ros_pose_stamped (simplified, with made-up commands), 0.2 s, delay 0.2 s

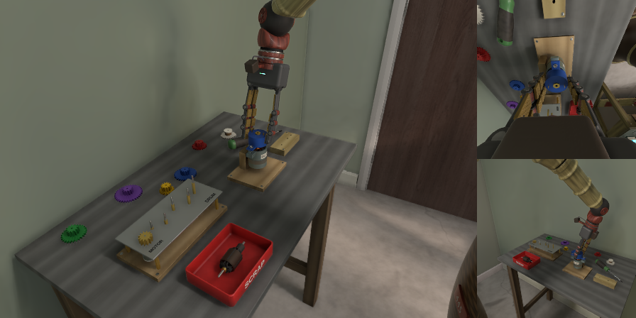R 625 -330 124, 8 30 -95, -96 28 0, 48. Camera 440 419 550, 26 -80 -55, -96 -29 -3
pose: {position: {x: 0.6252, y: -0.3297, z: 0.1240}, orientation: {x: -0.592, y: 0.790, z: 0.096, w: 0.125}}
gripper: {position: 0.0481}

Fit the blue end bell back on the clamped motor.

pose: {position: {x: 0.6263, y: -0.3294, z: 0.1212}, orientation: {x: -0.589, y: 0.792, z: 0.097, w: 0.129}}
gripper: {position: 0.0390}
